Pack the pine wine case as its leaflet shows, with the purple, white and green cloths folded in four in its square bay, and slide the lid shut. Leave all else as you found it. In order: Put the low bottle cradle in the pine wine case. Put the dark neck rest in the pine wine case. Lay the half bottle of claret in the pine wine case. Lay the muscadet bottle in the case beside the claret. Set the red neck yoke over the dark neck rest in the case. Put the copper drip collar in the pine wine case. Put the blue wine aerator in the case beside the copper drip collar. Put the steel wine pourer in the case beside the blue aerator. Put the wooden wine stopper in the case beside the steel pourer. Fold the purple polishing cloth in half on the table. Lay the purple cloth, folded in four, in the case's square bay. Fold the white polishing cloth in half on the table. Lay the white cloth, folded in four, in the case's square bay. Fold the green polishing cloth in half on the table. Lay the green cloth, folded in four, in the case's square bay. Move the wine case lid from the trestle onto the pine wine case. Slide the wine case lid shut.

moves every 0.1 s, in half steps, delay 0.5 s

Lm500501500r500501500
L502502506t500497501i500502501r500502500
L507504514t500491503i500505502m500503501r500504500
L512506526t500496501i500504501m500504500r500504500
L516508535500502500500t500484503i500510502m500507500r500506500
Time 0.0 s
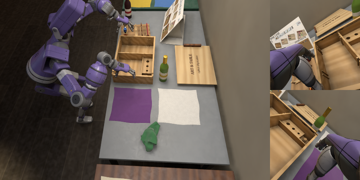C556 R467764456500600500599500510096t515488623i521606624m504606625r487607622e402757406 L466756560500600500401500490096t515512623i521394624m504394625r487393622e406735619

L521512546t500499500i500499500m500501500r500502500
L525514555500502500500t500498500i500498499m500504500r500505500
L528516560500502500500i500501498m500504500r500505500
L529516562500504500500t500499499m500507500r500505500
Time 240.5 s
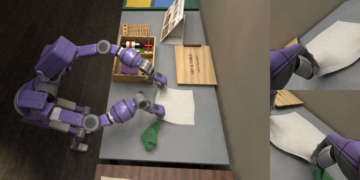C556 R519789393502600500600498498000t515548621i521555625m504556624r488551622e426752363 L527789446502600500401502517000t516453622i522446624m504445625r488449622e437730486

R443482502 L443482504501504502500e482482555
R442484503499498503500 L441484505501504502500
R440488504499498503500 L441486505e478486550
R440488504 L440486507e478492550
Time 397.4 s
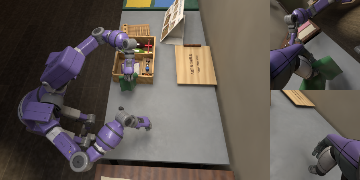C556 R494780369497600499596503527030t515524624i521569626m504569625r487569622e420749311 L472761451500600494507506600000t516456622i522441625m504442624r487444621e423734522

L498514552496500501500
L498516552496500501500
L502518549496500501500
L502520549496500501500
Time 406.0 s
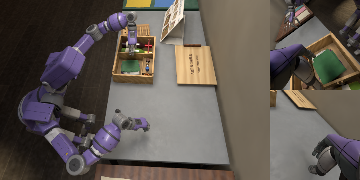C556 R490778366500600501594500535030t515524624i521569626m504569625r487569622e414749305 L479759513500599512494488599096t516509624i524397625m506396625r490460566e414734528

R463480467506482494500 L509498482496470498500i500499499e479500509
R463480469506482494500 L511498481495470496500t500498500i500498499m500504500e484494508
R463482469504484492500 L511498481495470496500i500497498
R463482467504484492500 L511498483496468498500t500497500i500499498m500504500
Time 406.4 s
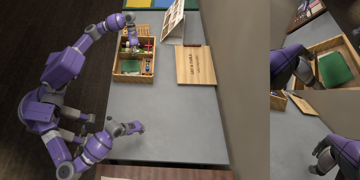C556 R482773359506600505588493546030t515524624i521569626m504569625r487569622e402749297 L481758509499600509472491595088t515503625i524402627m506400625r490460565e411734530

R463480467506482494500 L509496482496470498500t500499500i500493498m500501500
R463482467506482494500 L509496482496470498500t500493501i500497499m500504500r500500498
R462482468506482494500 L512498482496470498500t500498500i501498499r500500501
R459482467506482494500 L512498482496470498500t500498499i500507499m501504500r500500501
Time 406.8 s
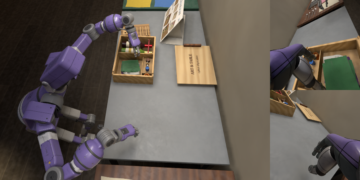C556 R474769352510599510581486557030t515524624i521569626m504569625r487569622e390747292 L484757505499600506450494587083t515502625i523405627m506404625r490460566e407734532

R460484469506484494500 L509498484496470498500t500500499i500510499r500500501
R457486468506482494500 L508498487496468498500t500498499i500509499m500503500
R456488469505482497500 L509498492499470498500t500497500i500505500m500502500
R454492471505482497500 L508500494500470500500t500495501m500503500
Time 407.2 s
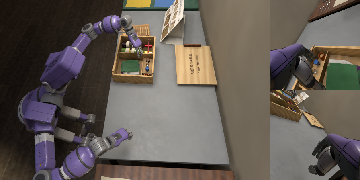C556 R466765345514598515572479567030t515524624i521569626m504569625r487569622e378745289 L486757501499600503431497573079t515498625i523400626m506407625r490460565e405735533

R454494471507484496500 L509500496500470500500t500498500i500502500
R452494472508484497500 L509500499499470498500t500495500i500504500m500502500r500500499
R451494473506482498500 L507500500499470498500t500500499i500502500m500502500r500501500
R451496473506482498500 L507500500500470500500t500498500i500503500m500502500r500500499
